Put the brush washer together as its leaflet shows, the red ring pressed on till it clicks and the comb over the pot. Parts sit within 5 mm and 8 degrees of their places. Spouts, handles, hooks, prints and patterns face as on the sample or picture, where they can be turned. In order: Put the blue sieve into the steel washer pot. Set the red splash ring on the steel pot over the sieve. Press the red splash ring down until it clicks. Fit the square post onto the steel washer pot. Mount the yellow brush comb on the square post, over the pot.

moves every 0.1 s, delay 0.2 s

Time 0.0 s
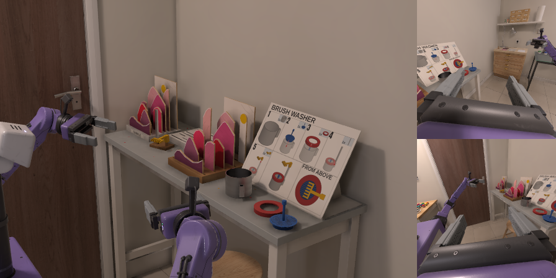C518 R478629530467507594594492534094e469676419 L422630652591507459458519411094e319680639

hold
R500498500 L500499500
R500495500e500496500 L500495500e500495500
R500490500e500490500 L500490500e500490500
R500485500e500484500 L500484500e500484500
R500479500e500479500 L500479500e500479500
R500474500e500475500 L500474500e500475500
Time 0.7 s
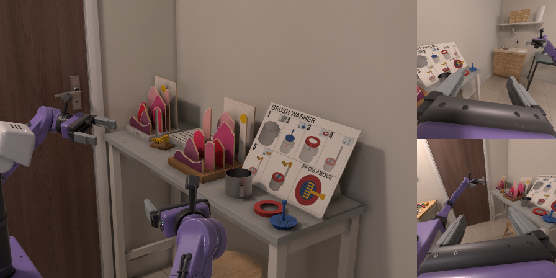C518 R478627531467507594594492534094e469675419 L422628652591507459458519411094e319679639

R500469500e501471501 L500469500e501471500
R500467500e501469501 L500467499e502469500
R499469500e500470501 L500469499e501470500
R500473500e500473500 L500473500e500474500
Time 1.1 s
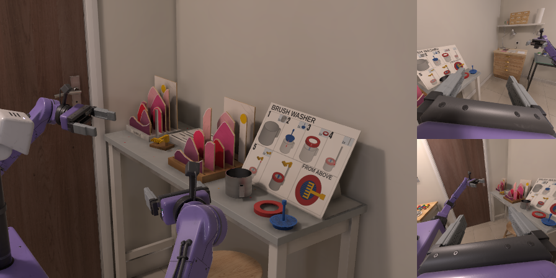C518 R478619531467507594594492534094e469668419 L422620652591507459458519411094e320671639

R500474500e500474500 L500474500e500474500
R500473500e500474500 L500473501e500474500
R500474500e500474500 L500473500e500474500
R500474499e500474500 L499474500e500474500
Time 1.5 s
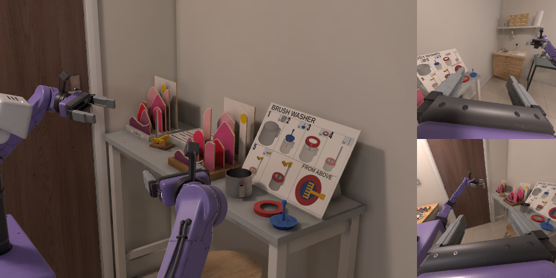C518 R478610531467507594594492534094e469658419 L422611652591507459458519411094e320662639

R500473499e500474500 L500474500e500474500
R500473500e500474500 L500474500e500474500
R500473500e500474500 L500473500e500474500
R500474500e500474500 L500474500e500474500
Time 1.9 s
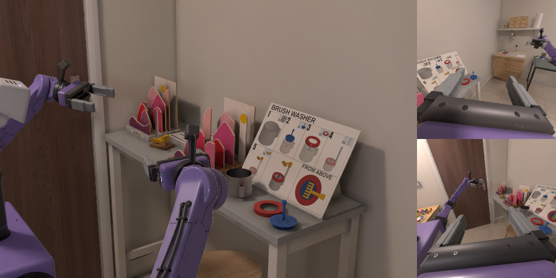C518 R478601530467507594594492534094e469650419 L422602652591507459458519411094e320653639

R500475500e500474499 L500474500e499474500
R500474500e500473499 L500473500e499473500
R500472500e500471499 L500472500e499472500
R500469500e500469500 L500470500e500470500
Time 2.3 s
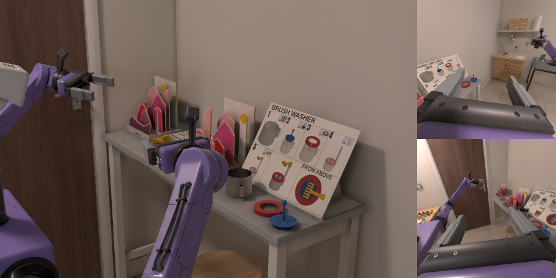C518 R478592530467507594594492534094e469641419 L422594652591507459458519411094e320645639

R500469500e500469500 L500470500e500470500
R499469500e500470500 L500469500e500469500
R500470500e500470500 L500469500e500470500
R500470500e500471500 L500470499e500470500
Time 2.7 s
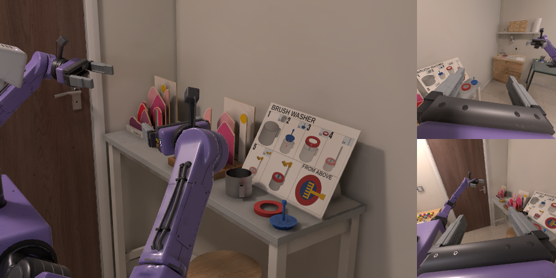C518 R478583530467507594594492534094e469632419 L422584652591507459458519411094e320635639

R500472500e500471500 L500471499e500471500
R500471500e500471500 L500471500e499471500
R500471500e500471500 L499471500e500471500
R500472500e500472500 L499472500e499472500
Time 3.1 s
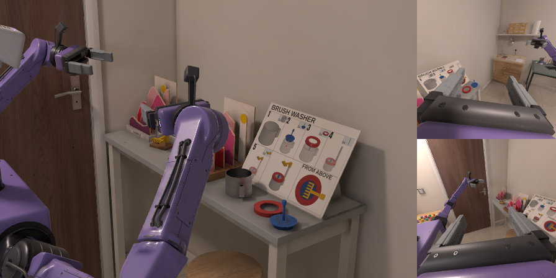C518 R478573530467507594594492534094e469622419 L422574652591507459458519411094e320626639

R500476500e499474498 L500476500e498474499
R500481500e499479498 L500481500e498479499
R500487500e499485498 L500487500e499486500
L500493500e500493500
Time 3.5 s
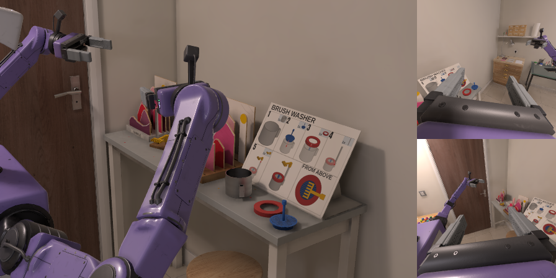C518 R478564531467507594594492534094e469613419 L422565652591507459458519411094e320616639

Le500497500
hold
hold
hold
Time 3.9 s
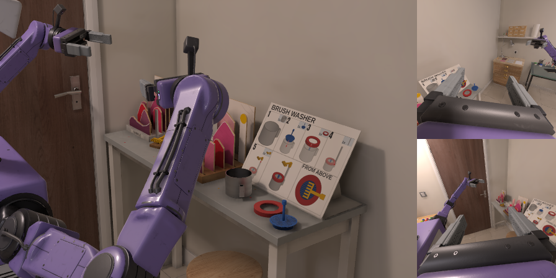C518 R478561531467507594594492534094e469609419 L422562652591507459458519411094e319613639

hold
B503500505
B510500513
B518500524
B525501534
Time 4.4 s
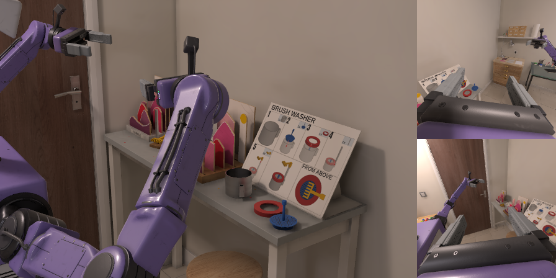C518 R478561531467507594594492534094e469609419 L422562652591507459458519411094e319613639

L502502503 B532501544
B539502552
L498500501 B545502559
R500500502 B550503568
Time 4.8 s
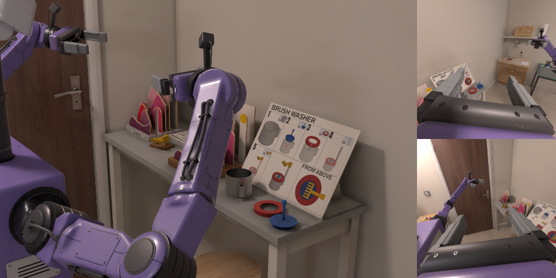C518 R484561545459507591591492542094e484609433 L417562661594507467466519408094e316613639

B555504574
B559504580
R499500503 B562505582
B564505585
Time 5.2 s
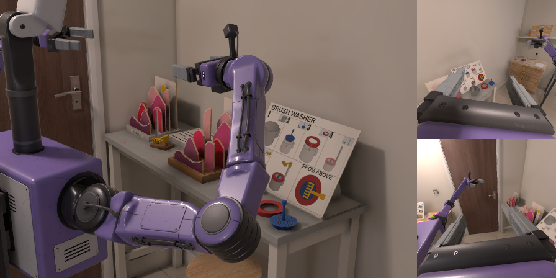C518 R491561576443507582582492557094e512609466 L404562679598507484483519403094e309613639

B566506589
L498500501 B567506588
B567506589
B566505585
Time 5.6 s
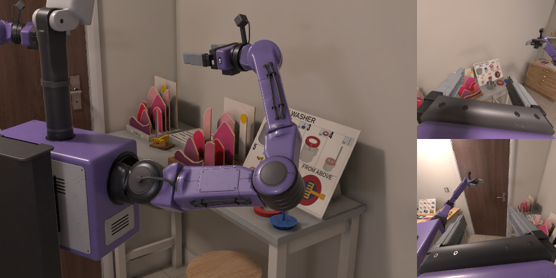C518 R493561619426507566566492575094e538609517 L384562698599507508506519402094e301613637

B563505584
B560505580
B556505577
B552504568
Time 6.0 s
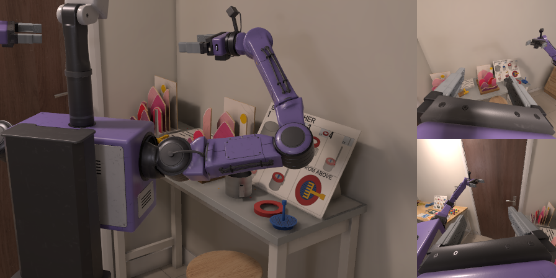C518 R484561662412507547546492588094e552609573 L359562713595507531529519406094e293613634

L500500499 B547503561
B542503553
B535502546
R501499498 B528502536
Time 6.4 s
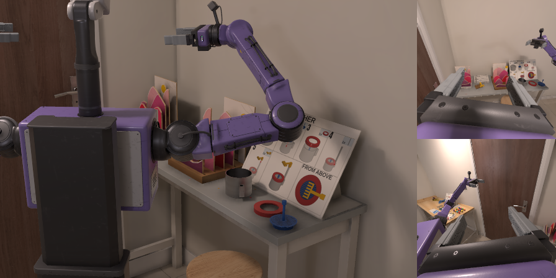C518 R468561695404507528528492596094e553609621 L336562720587507549547519414094e287613629

R501499497 L500499498 B520501526
L501498498 B513501517
L502499499
B501501499
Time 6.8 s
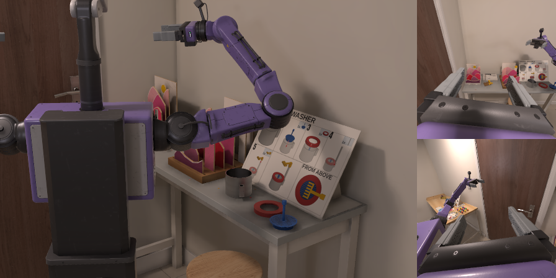C518 R457561712402507517517492598094e550609648 L323562722581507559557519420094e285613626

R502499498 L502499499 B500501490
B501501480
B501501468
L502500502 B501501457
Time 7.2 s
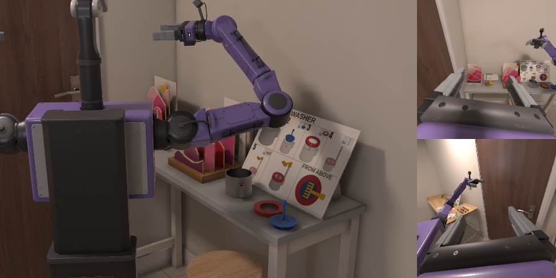C518 R457561712402507518517492598094e550609649 L324562723581507559557519420094e285613628

R502500500 B502501448
R502500498 B503501441
L501500500 B503501433
B503501426
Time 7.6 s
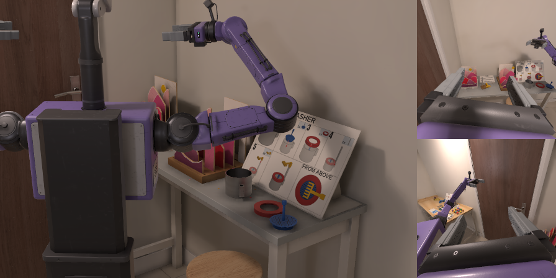C518 R468561709404507528528492596094e553609635 L336562734587507550548519414094e287613643

L501500501 B503501420
R501500499 B503501416
B503501412
B504501411
